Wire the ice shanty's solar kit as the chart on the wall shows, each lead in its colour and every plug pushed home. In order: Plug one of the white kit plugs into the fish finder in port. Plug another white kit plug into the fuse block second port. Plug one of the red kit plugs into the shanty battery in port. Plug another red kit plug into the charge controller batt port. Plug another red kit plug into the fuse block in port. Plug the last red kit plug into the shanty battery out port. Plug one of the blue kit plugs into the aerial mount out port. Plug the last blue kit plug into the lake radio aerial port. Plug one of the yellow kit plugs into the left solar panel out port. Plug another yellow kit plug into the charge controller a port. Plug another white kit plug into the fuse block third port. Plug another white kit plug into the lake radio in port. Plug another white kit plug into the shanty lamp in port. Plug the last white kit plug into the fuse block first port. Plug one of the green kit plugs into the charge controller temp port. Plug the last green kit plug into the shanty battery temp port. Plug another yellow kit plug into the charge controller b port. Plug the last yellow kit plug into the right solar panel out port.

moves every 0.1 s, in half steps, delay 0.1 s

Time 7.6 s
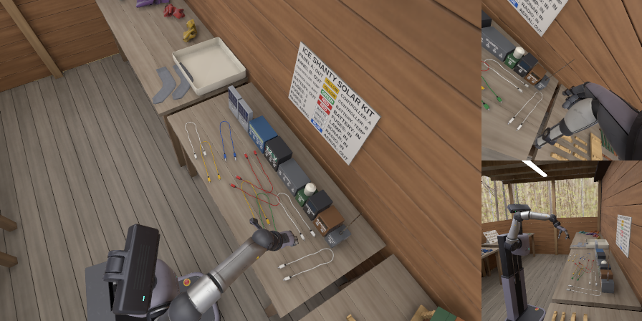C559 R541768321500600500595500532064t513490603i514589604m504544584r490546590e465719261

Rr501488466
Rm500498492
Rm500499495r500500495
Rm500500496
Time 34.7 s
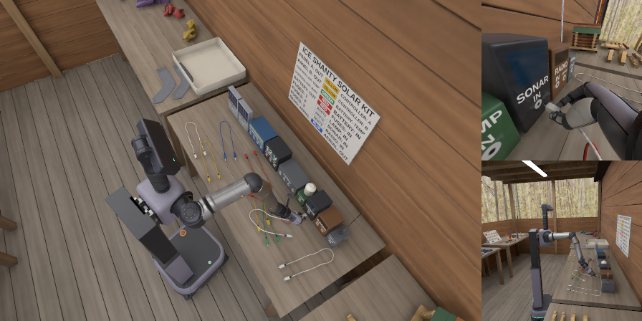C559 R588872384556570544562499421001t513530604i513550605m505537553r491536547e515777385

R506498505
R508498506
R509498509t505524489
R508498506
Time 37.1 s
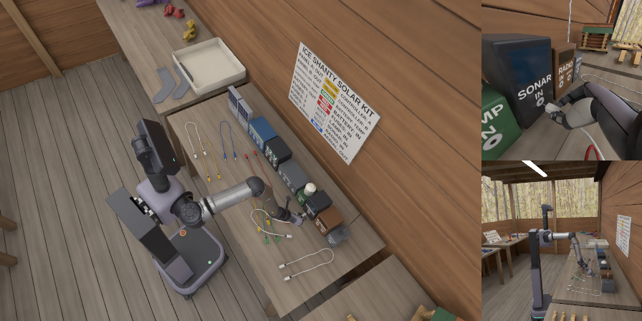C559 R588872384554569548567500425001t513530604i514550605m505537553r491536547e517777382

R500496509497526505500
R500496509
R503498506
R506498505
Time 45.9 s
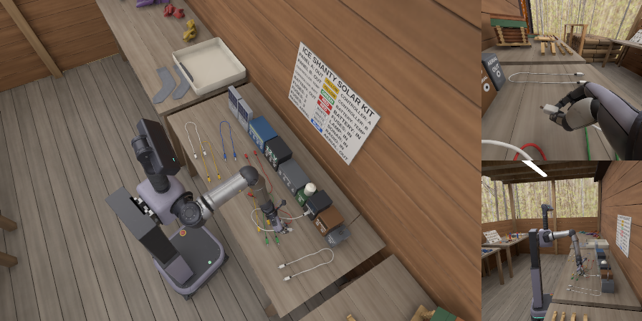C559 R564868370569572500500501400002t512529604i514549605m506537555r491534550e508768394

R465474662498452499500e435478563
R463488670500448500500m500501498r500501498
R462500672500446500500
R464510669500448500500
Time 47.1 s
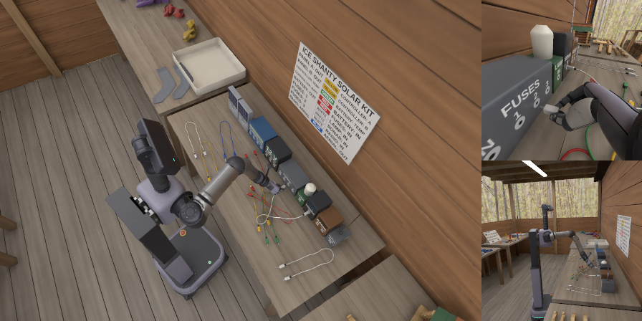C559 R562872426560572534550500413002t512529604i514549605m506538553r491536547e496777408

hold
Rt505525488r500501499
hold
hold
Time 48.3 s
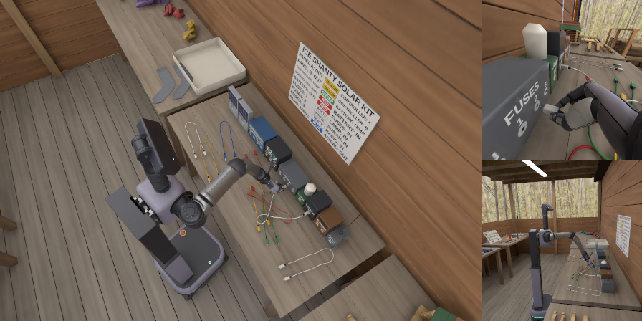C559 R564872427565572525536500407002t513529604i514549605m506538553r491537546e498781406

R509498505
R508498506
R510498507
R509498509
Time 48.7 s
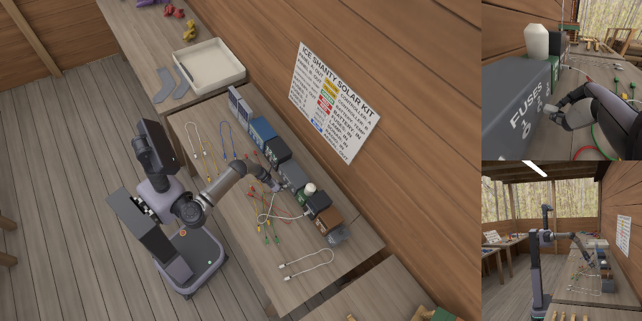C559 R565872428565572525536500407002t513529604i514549605m506538553r491537546e499783406

R512496508
R515496510
R519498512
R518498514
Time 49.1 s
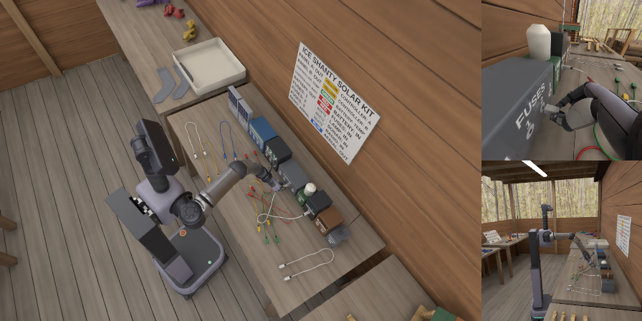C559 R566872429565572525535500406002t512529603i513549605m506538553r491537546e499784406

R517498515
R518498514
hold
R514498512t508523490
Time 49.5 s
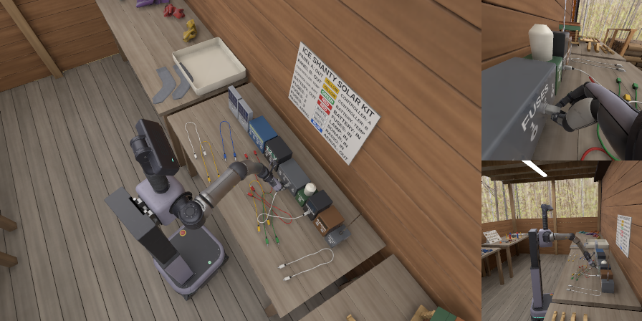C559 R567872429565572524535500406001t510530603i513550605m506538553r491537546e500785405

hold
hold
hold
R506500505
R500500500
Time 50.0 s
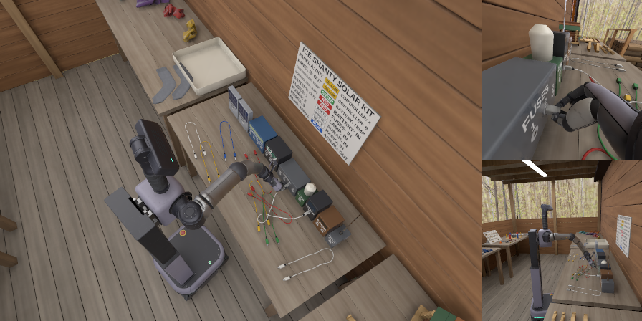C559 R567872429564573524535500406001t510530603i513550605m506538553r491537546e500786405

R496500498
R493500496t507518493i504479490
Rt502506498i501493498
Rt499500500i500501500
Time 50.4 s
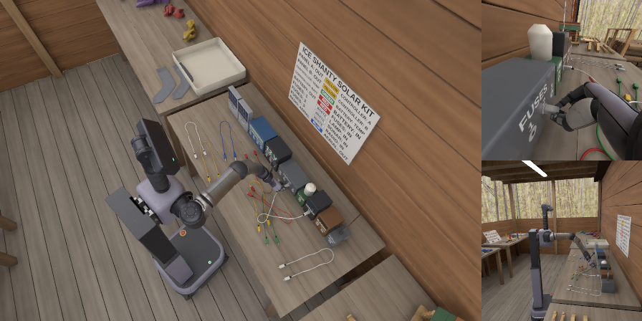C559 R567872429565572525536500407002t512529603i513550605m506538553r491537546e499784405

R496498500t498499500i499503500
Rt499498500i499503500
Rt499496500i499504500
Rt501495500i500504500m500498503r500499504
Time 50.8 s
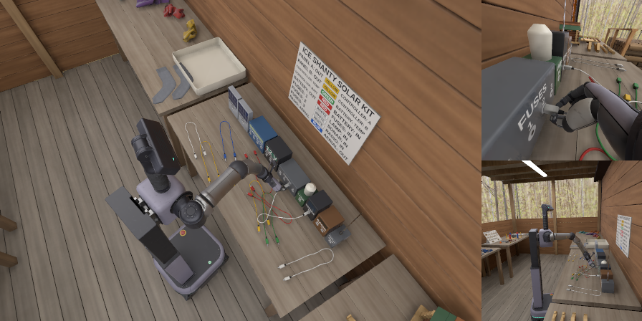C559 R567872429565572525536500407007t510526604i513554606m506538553r491537546e499784405

Rm500499503
Rt502498501m500499506r500499504
Rr500499504
Rt501499501r500499504
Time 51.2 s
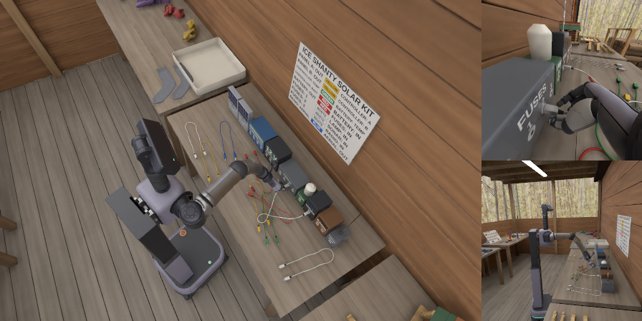C559 R567872429565572525536500407012t512523604i513557606m506536558r491535551e499784405

Rm500500502r500499504
hold
R498496499m499500502
R496492498t500499500i500501500
R487474491m500500502e490466506
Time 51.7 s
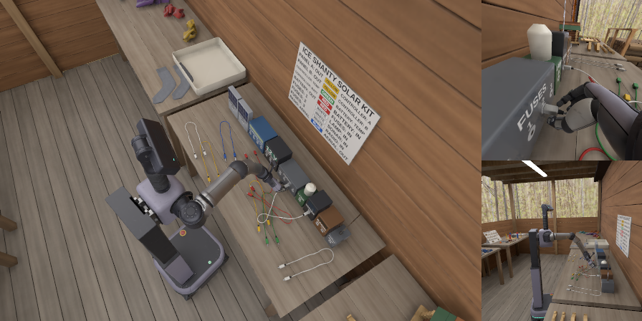C559 R567872429565572525536500407012t512522605i513557606m506536560r491534555e499783405

R476454481500496500500
R481442454501474498500
R491442426501452498500
R507458409500438500500
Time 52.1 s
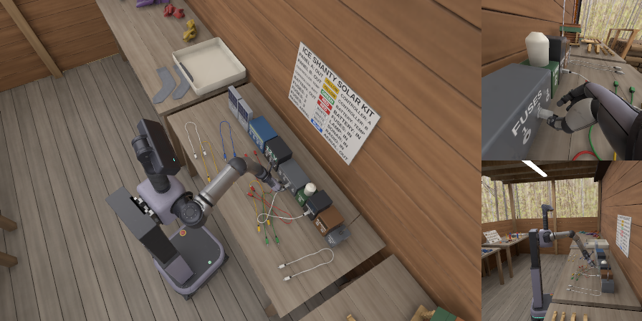C559 R564865425563571530543500410014t512521605i513558606m506536562r491534555e496771406

R516478405499436502500
R520494409498436504500
R525500414498430504500e577476416
R525502416499424502500
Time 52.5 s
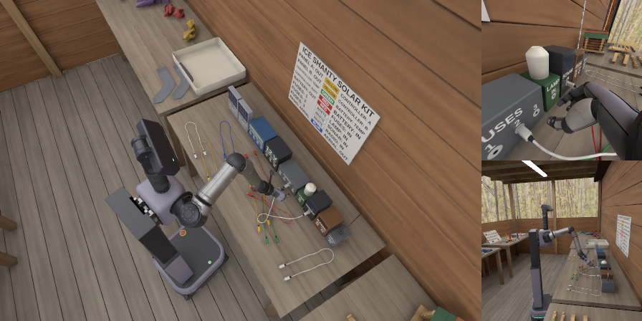C559 R567861413552571548568499427014t512521605i513558606m506536562r491534555e498765403

R528502415501416503500
R530502412502410501500
R534498405502406501500
R538498396503406499500e561530340
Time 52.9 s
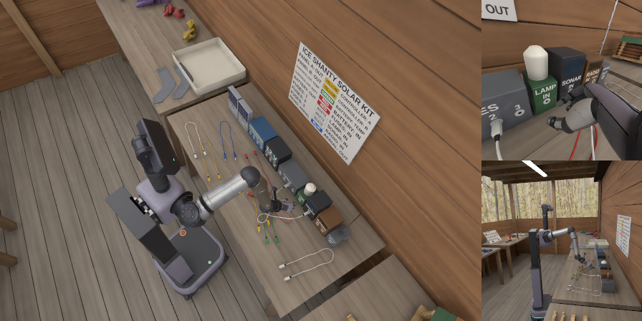C559 R571862400526572564593500462014t512521605i513558606m506536562r491534555e513763383

R537502393500414500500
R532508399498428499500
R521508421497448501500
R510506451497468501500
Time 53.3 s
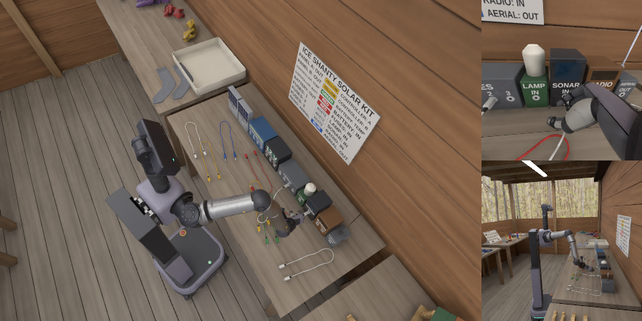C559 R577862382491571570599500512014t512521605i513558606m506536562r491534555e522771358

hold
hold
hold
R500498500
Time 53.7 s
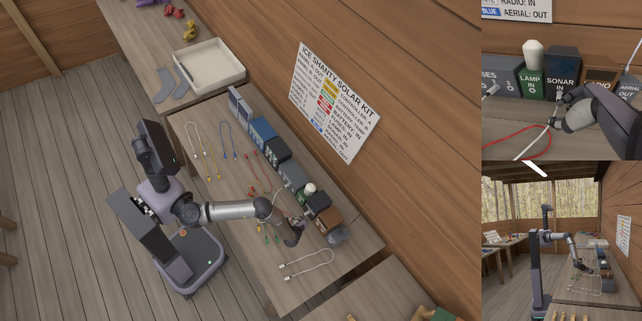C559 R578863378484572568597500522014t512521605i513558606m506536562r491534555e523773357

hold
hold
B501502500
B502508500
B504517500
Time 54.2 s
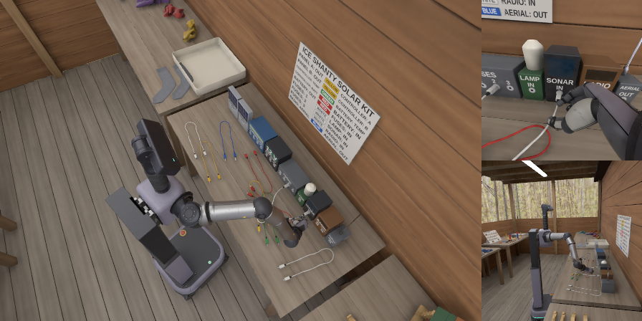C559 R578863378484572568597500522014t512521605i513558606m506536562r491534555e522773358

B507526500
B510535500
B511543500
B513549499
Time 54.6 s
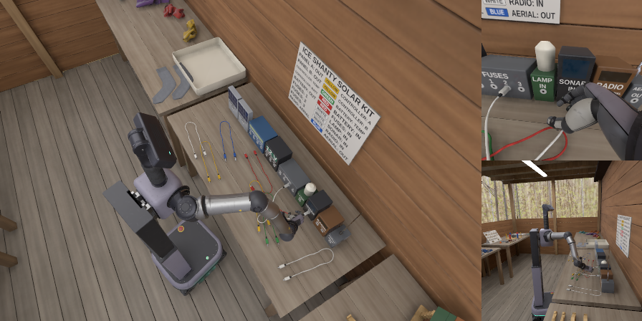C559 R573863387484572568597500522014t512521605i513558606m506536562r491534555e517773366

B515555499
B516560500
B516563500
B517565499
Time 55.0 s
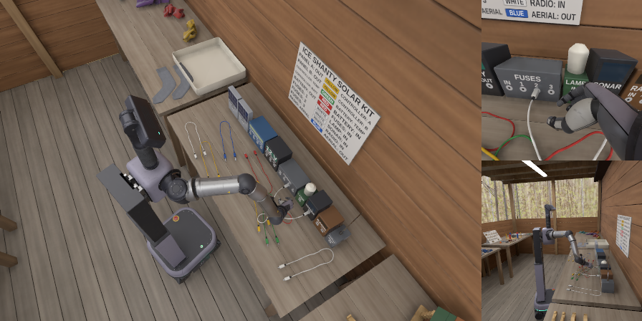C559 R559863411484572568598500522014t512521605i513558606m506536562r491534555e501773393

B518567499
B518567500
B517565500
B517562499
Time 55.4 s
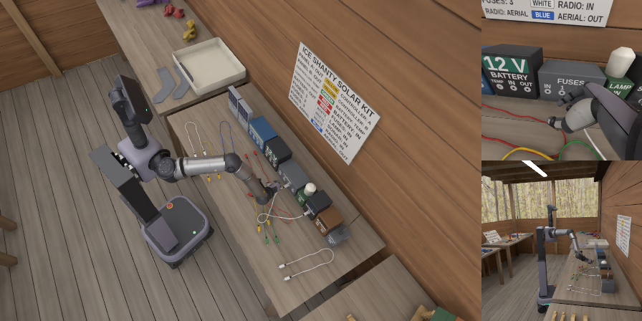C559 R545863434484572568598500522014t512521605i513558606m506536562r491534555e490773413

B516558499
B514553500
B512547500
B511540500
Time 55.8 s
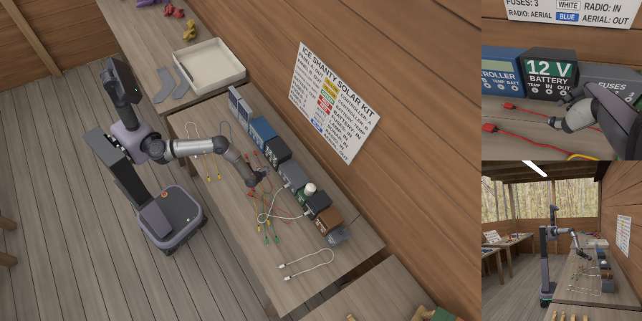C559 R532863457485572568598500522014t512521605i513558606m506536562r491534555e477773435

B509532500
B506523500
B504514500
hold
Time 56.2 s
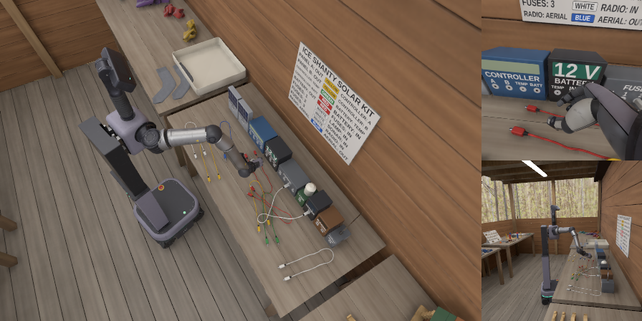C559 R524863470485572568598500522014t512521605i513558606m506536562r491534555e469773448

hold
hold
hold
hold
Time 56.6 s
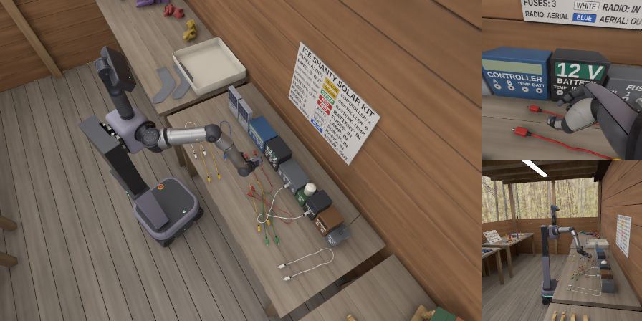C559 R524863470484572568598500522014t512521605i513558606m506536562r491534555e468773450

hold
hold
hold
R508518524
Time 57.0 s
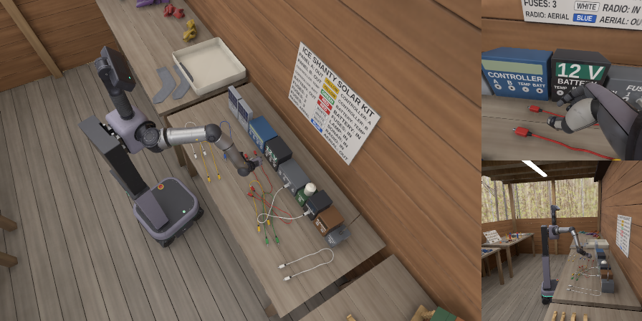C559 R524863471485572568598500522014t512521605i513558606m506536562r491534555e468773450

R518536548
R524548562
R526546558
R517532540
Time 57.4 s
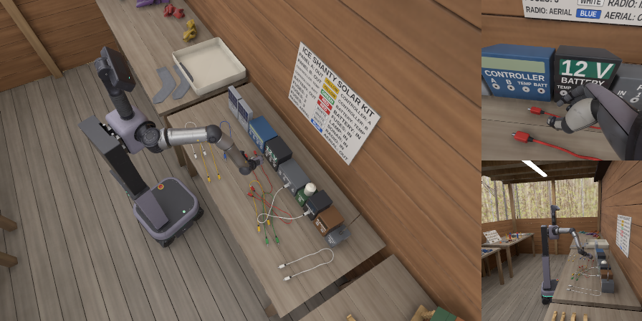C559 R526868476484572568598500522014t512521605i513558606m506536562r491534555e469778452

hold
hold
hold
hold
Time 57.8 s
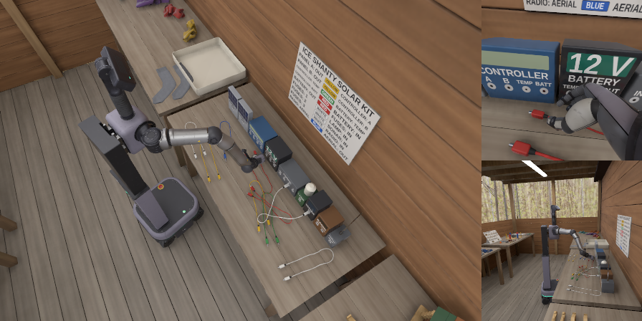C559 R529872481484572568598500522014t512521605i513558606m506536562r491534555e469784454

hold
hold
R486510513
R478522525499500497500
R479534541499498497500
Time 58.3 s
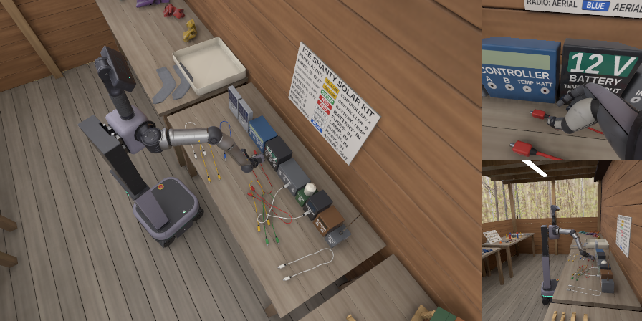C559 R528873483485572568598500522014t512521605i513558606m506536562r491534555e469784455

R486540549
R495542545
R500538536t501506500i500495500
R501526521i500494500
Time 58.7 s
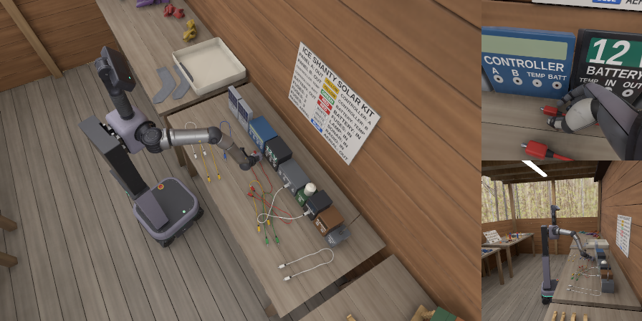C559 R526879489485572568597499523014t512521605i513558606m506536562r491534555e468789458

Rt500506500i500494500
Rt500506500i501493500
Rt499505500i501493500
Rt499503499i500497499
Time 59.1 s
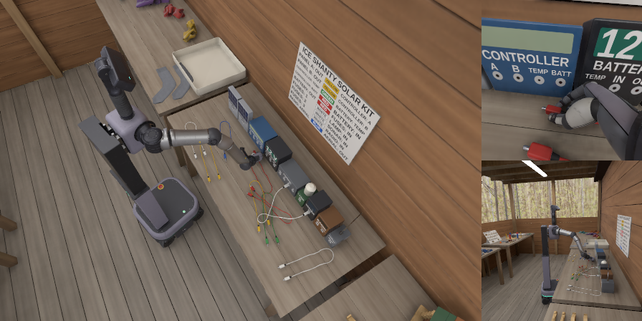C559 R527881491485572568597499523004t514527605i513551606m506536562r491534555e467792459

Rt500512496i502488496m500501499r500500499
Rt502522491i504479490m500500497r500500497
R497496501t502529486i505473485
R497470501500504500500m500500497
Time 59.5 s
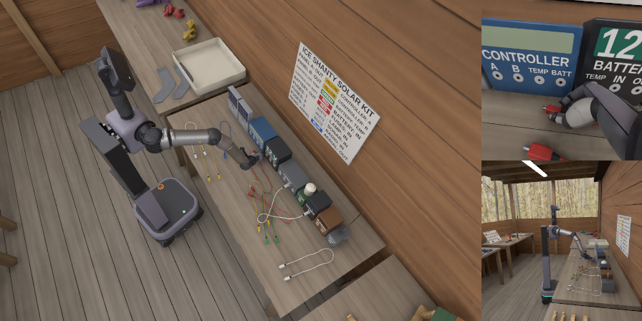C559 R527882491485572568597499523002t514528605i513549606m506537561r491534553e467793459

R496438498504510500500t501521491i504480491m500500497r500500498
R495400497513532502500t501512496i502487496r500500498
R489374495521554502500i502487495m500500497r500500498
R483360494530574499500t501514495i503485494r500500498e484352483
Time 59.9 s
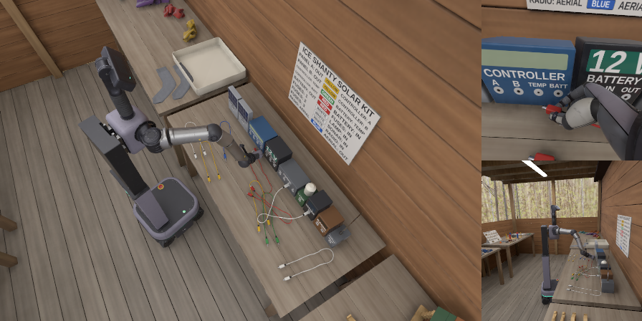C559 R527869491495568573600499508002t513529604i513550606m506537557r491534551e468778458

R476358490535586498500t501517494i503482493m500500497r500501498e471358496
R474360489535592493500t502520492i504480491r500501498e461374514
R474362485535594489500t502522491i504478490m500500498r500501498e451386529
R475364483533596483500t503525489i505476488m500501498
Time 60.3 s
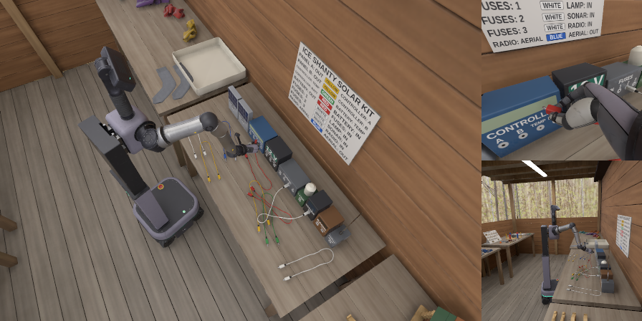C559 R525846489534552578592499461002t513529604i513549605m506537554r491535548e463756458

R475364483529596479500t503527487i505474486r500501499
R473362482526598475500r500501499
R472358484524598472500
R471350483519598467500
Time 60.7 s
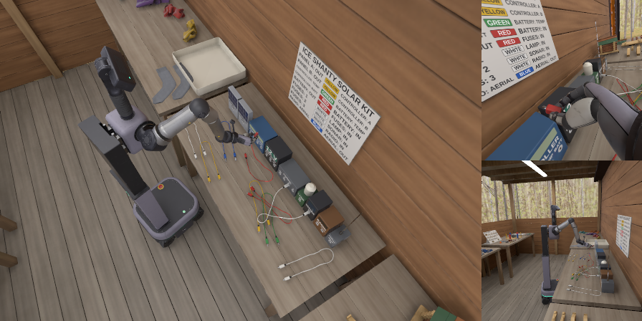C559 R523823486576534556559499420002t513529604i514549605m506538553r491536547e453742466

R471344483516596465500
R471336483511594465500
R471332483508590466500
R472330481505584469500
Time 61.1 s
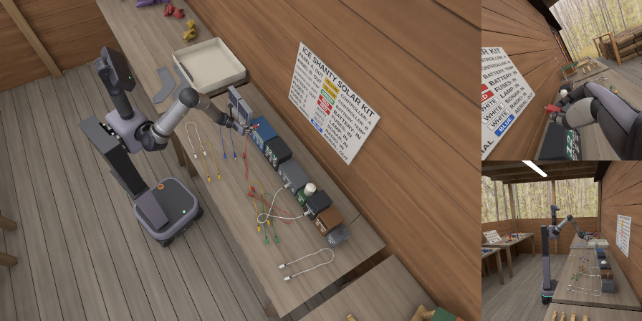C559 R520797481598515512512499401002t513529604i514549605m506538553r491536547e443734470

R472328479501576471500
R473326477498566474500
R473326477497558476500
R476336476497548480500
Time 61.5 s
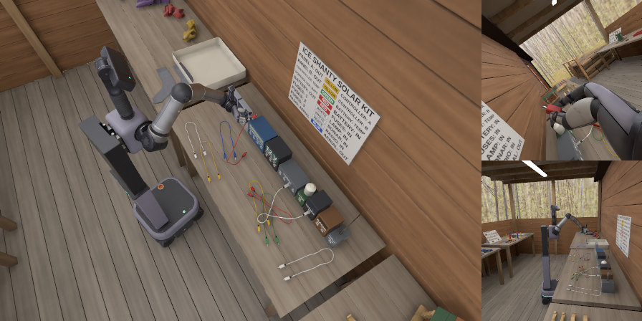C559 R517773477597502477477499403002t513529604i514549605m506538553r491536547e437730471

R480350478497538485500e458478512
R482372482497528489500e460482513
R485390486497520492500t503523489i504476488e465486511
R487408491498514495500t502515494i502484493e470490510
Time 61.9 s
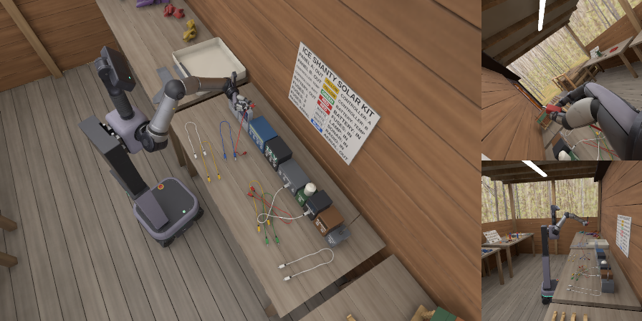C559 R514750472590494457457500410002t513529604i514549605m506538553r491536547e431726472

R490418493497510496500t502512496i501487495e471492512
R492426494497508496500e477494510
R492428494497506496500e482494504
R492430494i502488496
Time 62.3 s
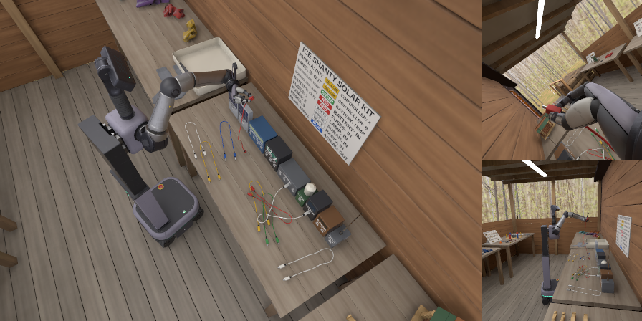C559 R512735471587492452452500412003t514528604i513549605m506538553r491536547e426725474

R493430496499504497500
R493428496
R495432497
R496450500
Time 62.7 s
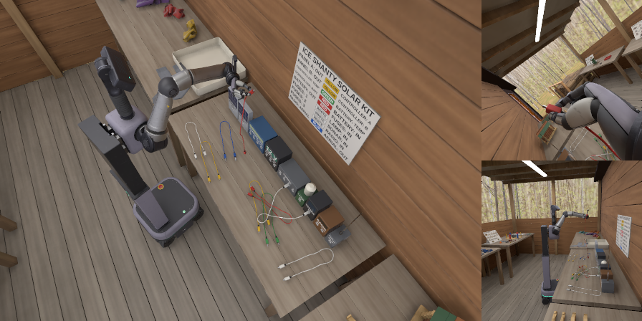C559 R512725470586491450450500413003t514528604i513550606m506538553r491536547e425724473

hold
hold
hold
hold
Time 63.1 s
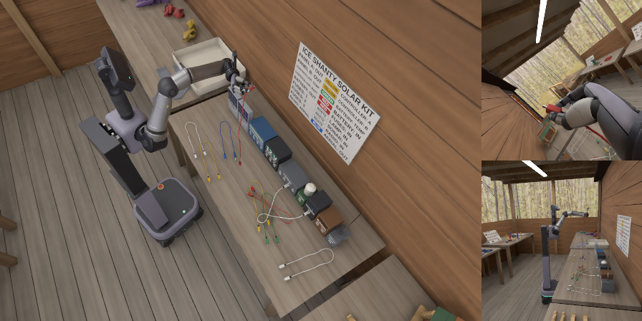C559 R512721470586491450450500413003t514529604i513550606m506538553r491536547e424723473

hold
R494504499
R486534493e483496507
R474570485e470494514
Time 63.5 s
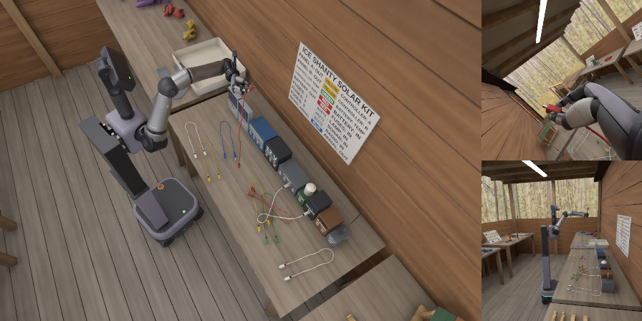C559 R511721470586491450450500413003t514529604i513550606m506538553r491536547e424723473

R462606474e467492512
R454632467501498503500t501514495i503485494e472494506
R452650462503496504500t501517494i503482493
R454658458504496505500t501519492i503480491
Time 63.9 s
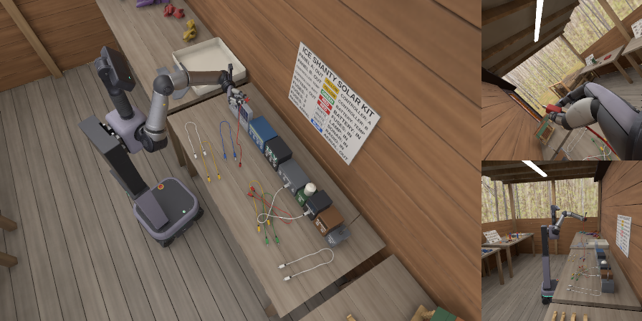C559 R505742465587491452452500412003t514529604i513550605m506538553r491536547e419722474

R458660456504494506500t501522491i504478490
R461662458505492507500t502525489i504476488
R463662458504490509500t503526488i502473485
R467664459505488512500t505526488
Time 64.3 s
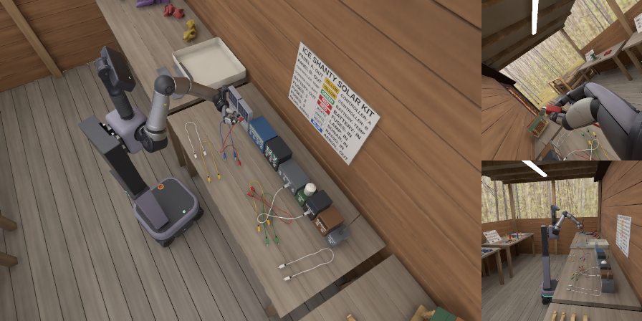C559 R499768459589495456456500410002t512529604i514549605m506538553r491536547e422724476

R473664461506486514500i504473486
R479666462508482515500i505474486
R486666466508478520500
R491666469509474522500
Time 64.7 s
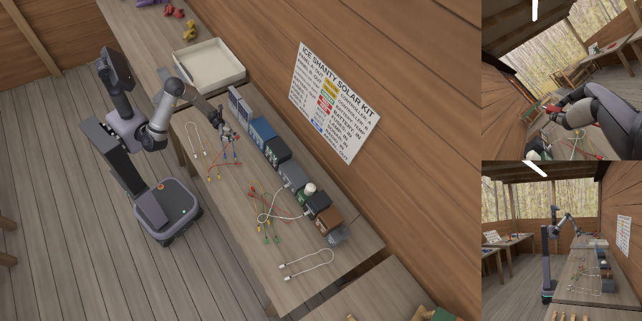C559 R496795453593503464464500407002t513529604i513549605m506538553r491536547e432731480

R498666474509470527500
R505666478509466531500
R517666484508458538500
R529662488505452543500
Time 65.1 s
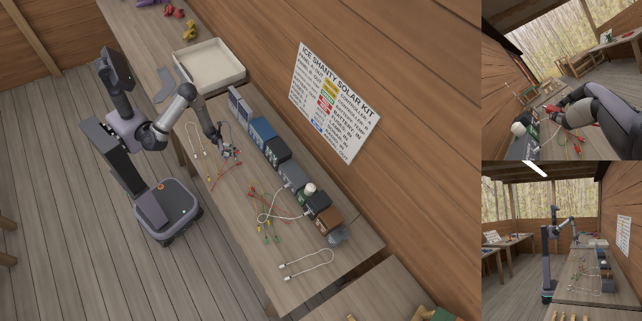C559 R497819450596517480479499402002t514529604i513549605m506538552r491536547e441741483

R542658497504444549500
R555652506499438555500
R573644520492434559500
R590632530487430561500
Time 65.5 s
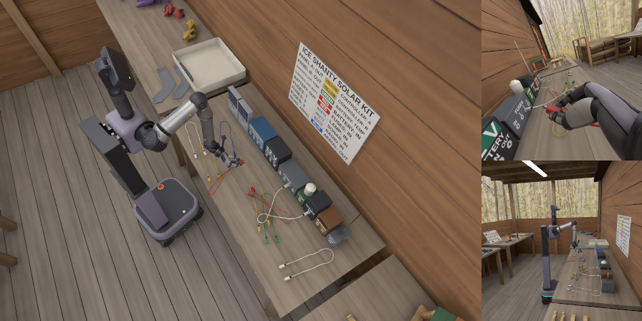C559 R506848451588546512514499401002t514529604i513549605m506538552r491536547e454759483

R607614546482432556500
R618596554482440549500
R619572561485458533500
R615552561
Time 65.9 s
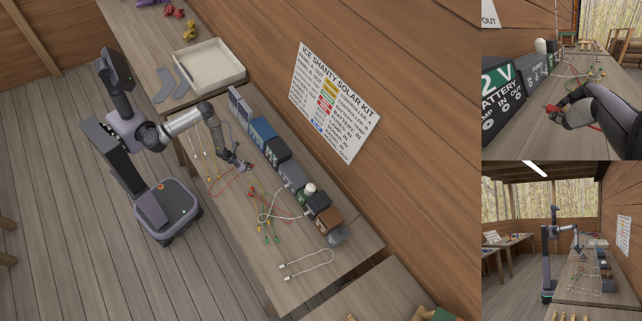C559 R521865458566568532543500410002t514529604i513549605m506538552r491536547e459767479

R599532557
R582518551
R555508537
hold
